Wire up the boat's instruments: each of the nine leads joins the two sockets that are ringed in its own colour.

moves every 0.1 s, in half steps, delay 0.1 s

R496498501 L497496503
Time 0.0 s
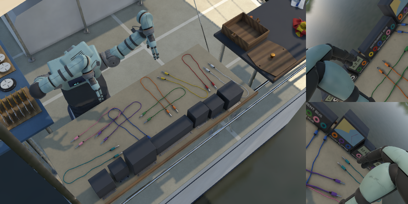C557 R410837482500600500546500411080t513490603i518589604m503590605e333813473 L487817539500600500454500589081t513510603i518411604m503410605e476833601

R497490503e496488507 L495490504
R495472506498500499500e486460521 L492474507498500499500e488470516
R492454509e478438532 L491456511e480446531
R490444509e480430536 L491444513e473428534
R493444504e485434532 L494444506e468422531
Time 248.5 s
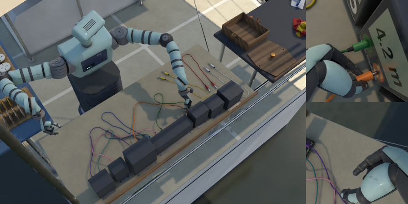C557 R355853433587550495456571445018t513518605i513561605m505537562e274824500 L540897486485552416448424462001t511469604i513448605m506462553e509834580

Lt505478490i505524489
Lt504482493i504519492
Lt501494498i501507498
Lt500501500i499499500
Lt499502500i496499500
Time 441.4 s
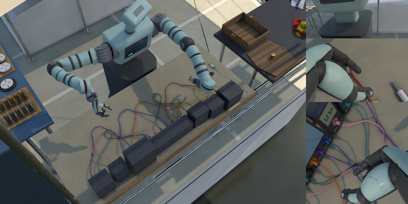C557 R424853460587550495457571445018t513518605i513561605m505536562e342830524 L558881536520579558595500467018t512482605i513439606m506464562e543827564

L527504521498464501500
L527504521498464501500
L526506523498462501500e544514535
L524506524498462501500e551514543
L524506522498462501500e545512545
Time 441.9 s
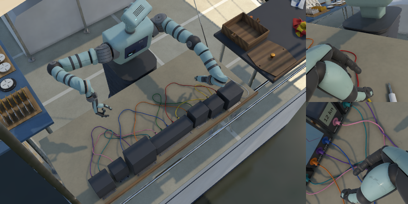C557 R424853460587550495457571445018t513518605i513561605m505536562e342830524 L565883540498580560600500503018t512482605i513439606m506464562e553831571

L522508523500462500500e541510544
L521508521499464498500
L519508521498464499500
L517508522498462501500
L517510520498462501500
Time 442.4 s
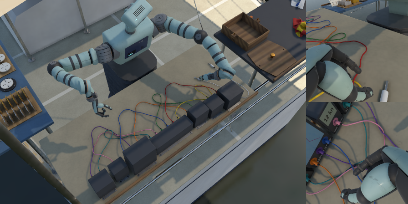C557 R424853460587550495457571445018t513518605i513561605m505536562e342830524 L571886545477580555593500538018t512482605i513439606m506464562e565831585

L517510520498462499500
L516512518499462498500
L514512517500462500500
L510512518498462501500
L508514519499462498500
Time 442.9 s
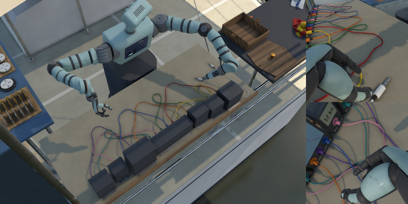C557 R424853460587550495457571445018t513518605i513561605m505536562e342830524 L575890549460581543573500568018t512482605i513439606m506464562e573830600

L507516517499462498500
L505516515498464499500
L502516514498464499500
L502516512499464498500
L500508508500478500500
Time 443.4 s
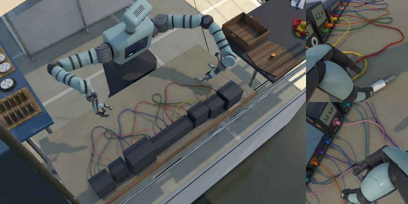C557 R424853460587550495457571445018t513518605i513561605m505536562e342830524 L577895552448582525544500590018t512482605i513439606m506464562e577829616

hold
hold
hold
hold
L487514504500504500500t500494500i500506500
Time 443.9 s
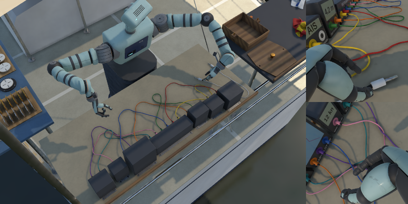C557 R424853460587550495456571445018t513518605i513561605m505536562e342830524 L577896552446582520535500593018t512482605i513439606m506464562e577829620

L475532506501508502500
L475532506501508502500
L481524506t500496499i500505499
L483518507500502500500t500499500i500501500e500504492
L486514509
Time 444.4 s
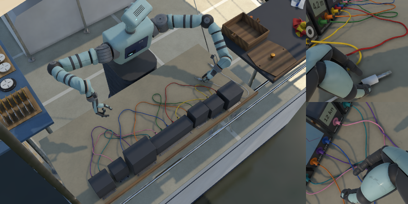C557 R424853460587550495456571445018t513518605i513561605m505536562e342830524 L572903553446581523540500592009t513476604i513446606m506464562e577831619

L491508505
hold
hold
Lt499498500i500503500
Lt499496500i500506500
Lt499495500
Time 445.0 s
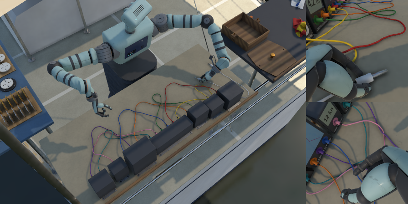C557 R424853460587550495456571445018t513518605i513561605m505536562e342830524 L570905554446581524540500591008t514476604i513446606m506464562e577831618

Lt499495500i500507500
Lt499498499i500504499
Lt500494498i501507497m500500499
Lt500490496i502511495m500500497
Lt500489496i502512495
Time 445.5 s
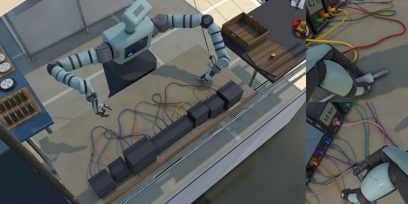C557 R424853460587550495456571445018t513518605i513561605m505536562e342830524 L570905554446581523540500592004t513473605i513450606m506463562e577831618

Li502511496m500500497
Lm500500497
hold
hold
L501482504m500500497
L496462507
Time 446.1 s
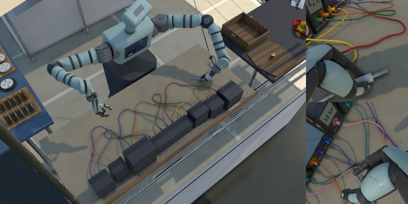C557 R424853460587550495456571445018t513518605i513561605m505536562e342830524 L570905554446581524540500591003t513473604i514451605m506463557e577831618

L473442521t501493498i501507498
L449432537i501506498m500499498
L435432547i501507498
L428440551t501491498i501509497
L422450551i501510497
